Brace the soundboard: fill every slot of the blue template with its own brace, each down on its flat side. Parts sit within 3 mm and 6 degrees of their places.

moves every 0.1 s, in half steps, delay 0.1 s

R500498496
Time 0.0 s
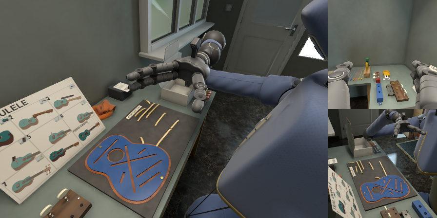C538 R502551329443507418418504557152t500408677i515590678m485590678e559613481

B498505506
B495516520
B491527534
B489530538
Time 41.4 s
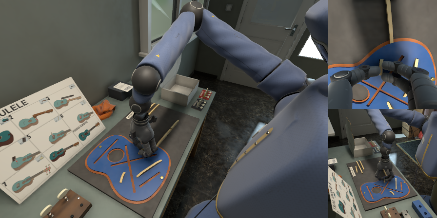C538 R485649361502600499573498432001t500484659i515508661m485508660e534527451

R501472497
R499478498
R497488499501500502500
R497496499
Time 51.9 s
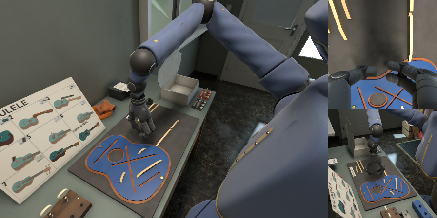C538 R481644385505600494575492435018t500479659i515519660m485520660e547520461

R482494609498492496500
R482500609498492494500
R484504608498492494500
R484506604500492496500e519502516
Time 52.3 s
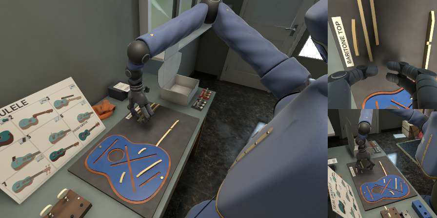C538 R477644409509599492579487440018t500479659i515519660m485520660e556521470

R486508597501492497500e513500510
R486506581499492498500e508502508
R491504558499496498500
R495502535502498499500
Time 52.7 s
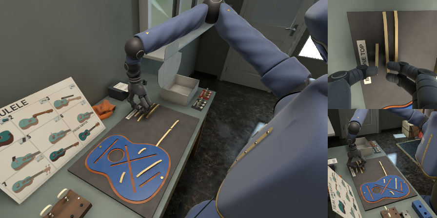C538 R474646429512599490582484445018t500479659i515519660m485520660e560521473

R497500514502498499500
hold
hold
hold
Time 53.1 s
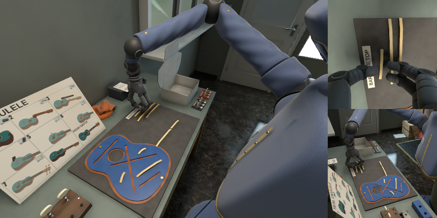C538 R474646432513599491582484446018t500479659i515519660m485520660e560521473

R501510497
R500522496t500504500i500496500m500496500
R500526496t500505500i500495500m500495500
R501518497t500505500i500495500m500495500
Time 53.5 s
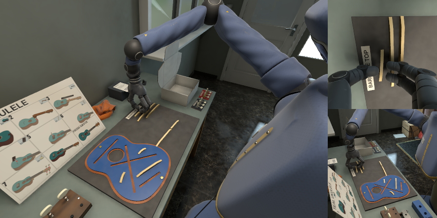C538 R474650432513599491582484446012t500482659i515516660m485517660e559524474

R501508497t500504500i500495500m500495500
Rt500503500i500495500m500495500
Rt500503500i500495500m500495500
Rt500504500i500495500m500495500
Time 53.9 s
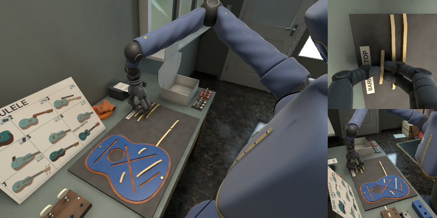C538 R474651432513599491582484446002t500486659i515511660m485511660e559525474

Rt500504500i500496500m500496500
R501498497t500501499i500499499m500499499
Rt500502497i500497497m500498497
hold
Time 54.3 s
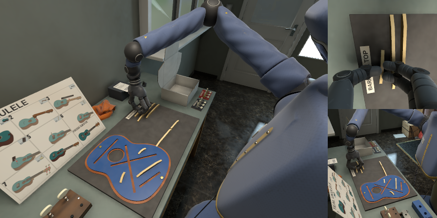C538 R474651432513599491582484446001t500487659i515510661m485510661e559525474

R501494497t500504498i500496498m500496498
R501478497
R500460496
R503460486
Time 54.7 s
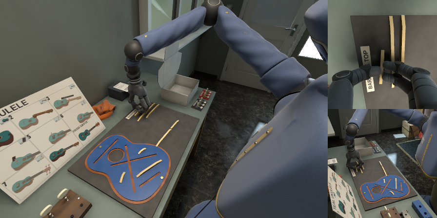C538 R474649432513599491582484445001t500486659i515510660m485510660e560524474

R506470472500502500500
R510482450500504500500
R515486427500506500500e492496490
R519488405500508500500e485496485
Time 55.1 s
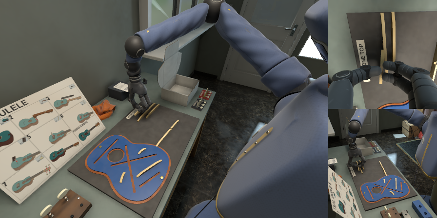C538 R476643422512599490581485443001t500486659i515510660m485510660e560520472

R522488396500508500500
R522490391500508500500
R523492389500510500500
R522494391500510500500
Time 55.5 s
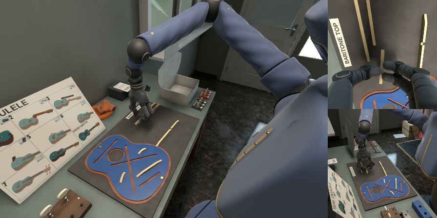C538 R480641402511599491578485439001t500486659i515510660m485510660e557520469

R522494391500508500500e466504475
R524496391498508501500e464504470
R524498391498510501500e461508469
R522500391498510501500e458510466
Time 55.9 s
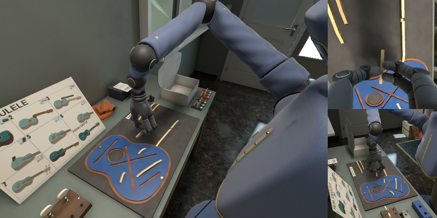C538 R486640377510599491573486433001t500486659i515510660m485510660e547520461

R522502391499508498500
R524504391499508498500
R524506391498510501500
R522506391498510501500
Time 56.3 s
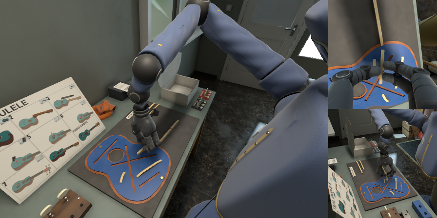C538 R490641357510599491569486429001t500486659i515510660m485510660e539521453

R522508391498508501500
R520508403500506500500e453512444
R519508414500506500500e460512450
R513512438498506501500e473512466
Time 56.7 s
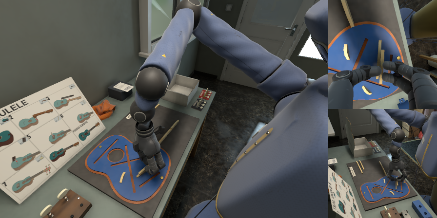C538 R494643336509599490564487425001t500486659i515510660m485510660e528524441

R508516462e482516482
R505520485
R502520495t500505497m500497499
R502512499500500500500
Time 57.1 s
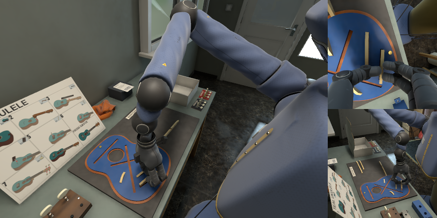C538 R496647329508599489563486423001t500486659i515510660m485510660e523527435

hold
R501500497
hold
hold
R500498500505500502500
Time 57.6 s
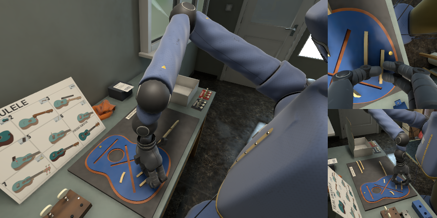C538 R496648329508599489563486423001t500486659i515510660m485510660e522528435

R499500498509500505500
hold
R501502497
hold
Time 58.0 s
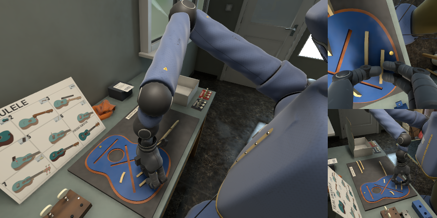C538 R496649329506600493563491423001t500486659i515510660m485510660e521526432

R502502499
R501502497
R501502497
R499502498
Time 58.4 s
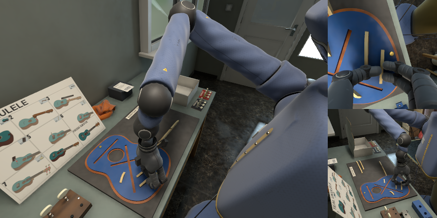C538 R496649329506600493563491423001t500486659i515510660m485510660e521527432

hold
R501502497
hold
R501502497
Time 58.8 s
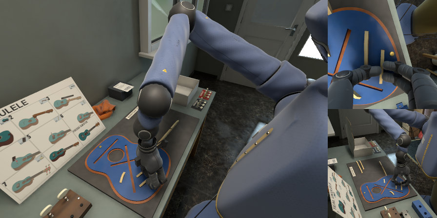C538 R496650329506600493563491423001t500487659i515510660m485510660e521527432

hold
hold
Rt500503498i500497499m500498499
R500498500t500501500i500499500m500499500
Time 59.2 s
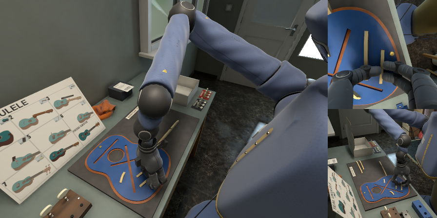C538 R496650329506600493563491423001t500487659i515510661m485510661e521527432

Rt500499500i500501500m500501500
Rt500498500i500502500m500502500
Rt500496500i500504500m500504500
Rt500495500i500505500m500505500
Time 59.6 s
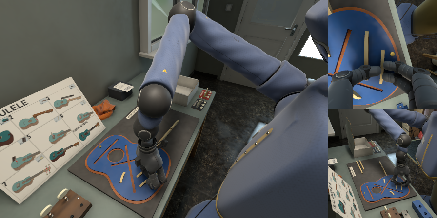C538 R496650329506600493563491423005t500485659i515512661m485512661e521527432

Rt500492500i500508500m500508500
Rt500492500
Rt500493500
R501498497i500501499
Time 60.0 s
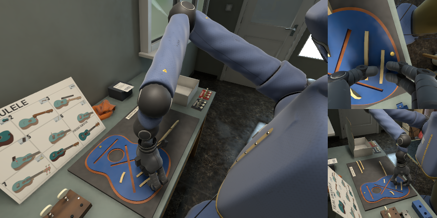C538 R496650329506600493563491423018t500478658i515519661m485519661e521527432

R501488497
R502478499
R504476509500498500500t500503500
R507480521500496500500t500504500
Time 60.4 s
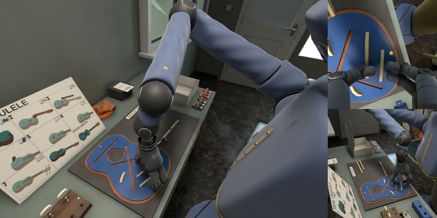C538 R496647330506600493563491423022t500475659i515519660m485520661e521526432

R513484542501494502500t500504500
R520488563501490502500
R525490581503488501500
R527490591503486503500e561482570
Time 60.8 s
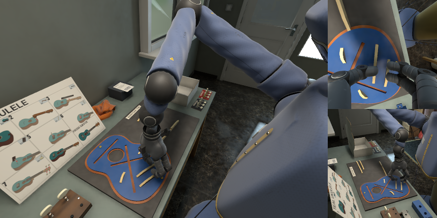C538 R499644340505600494568492427018t500479659i515519660m485520661e528523440

R531492595503486503500e567482572
R531494595503486501500e569486573
R528496594503486501500
R526500595503484503500
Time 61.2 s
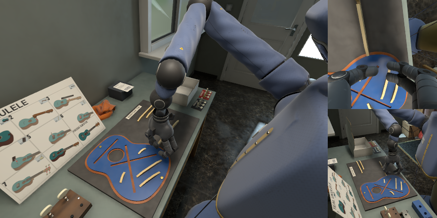C538 R505643361504600495575494434018t500479659i515519660m485520661e541520455

R529504596503484503500
R528506594505486502500
R526508584504488500500e566502550
R521506571504490500500e559500543
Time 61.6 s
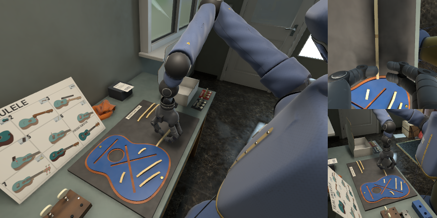C538 R511645381502600497582497443018t500479659i515519660m485520661e557520470

R516504550503492501500e543504532
R510502530503494501500
R505500511
R501498502
